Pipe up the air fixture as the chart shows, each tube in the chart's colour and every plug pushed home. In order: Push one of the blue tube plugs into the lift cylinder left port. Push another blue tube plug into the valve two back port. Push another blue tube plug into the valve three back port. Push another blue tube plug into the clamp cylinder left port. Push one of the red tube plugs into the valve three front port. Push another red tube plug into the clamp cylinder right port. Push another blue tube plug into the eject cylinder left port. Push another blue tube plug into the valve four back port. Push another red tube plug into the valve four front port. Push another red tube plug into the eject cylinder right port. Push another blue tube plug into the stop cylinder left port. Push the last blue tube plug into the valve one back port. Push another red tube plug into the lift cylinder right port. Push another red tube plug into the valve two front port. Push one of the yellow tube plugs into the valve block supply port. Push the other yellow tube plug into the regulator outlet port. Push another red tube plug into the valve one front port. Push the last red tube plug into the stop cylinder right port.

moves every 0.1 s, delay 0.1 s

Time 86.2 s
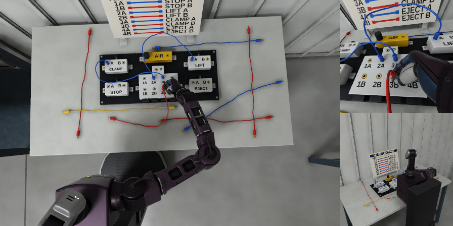C584 R489798315430571495522529593001t507528604i514547605m505538553r491536547l481535543e532742234

Rt503507498i501494498
Rt500498500i499501500
Rt500496500i497503500
R498499500t501495500i499504500
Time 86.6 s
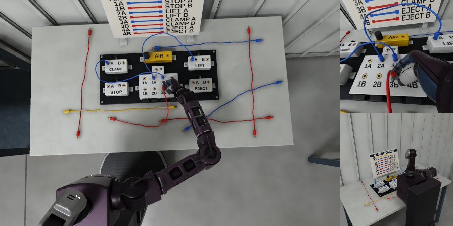C584 R489798315430571494522529593004t506527604i515549605m505538553r491536547l481535543e532742234

Rt504492500i499509500m500500502r500500503l501498502
Rt504495500m500499506r500499503l500499502
Rt504498500i499504500m500499507r500498506l500499503
Rm500499506r500500503l500499502
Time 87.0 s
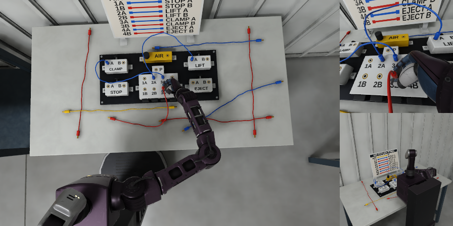C584 R488798315430571494522529593015t510520604i514558605m505537557r491535550l482534545e532742234

Rm500500504r500500503l501498503
Rl501499503
Rr500500502l501499502
Rt501500500l500500502
Rr500500501
